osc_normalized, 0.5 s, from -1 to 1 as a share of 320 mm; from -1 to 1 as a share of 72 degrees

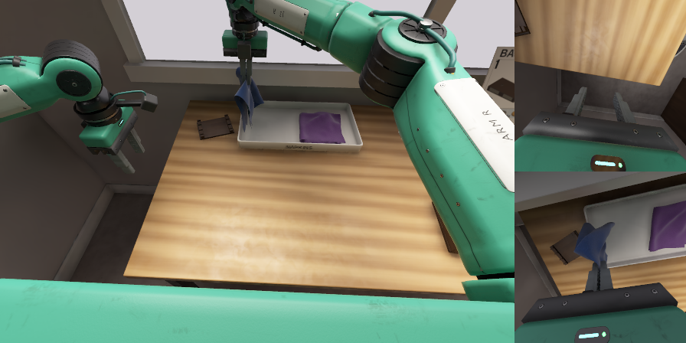R 728 61 188, -2 0 -100, -1 -100 0, 3. L 449 305 149, 0 0 -100, -100 1 0, 52. Base. Camera 130 6 538, 60 2 -80, 4 -100 0

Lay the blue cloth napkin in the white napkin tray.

[0.033, -0.005, -0.002, 0.000, 0.000, 0.000, 0.91, 0.000, 0.000, 0.000, 0.000, 0.000, 0.000, 0.06, 0.000, 0.000, 0.000]
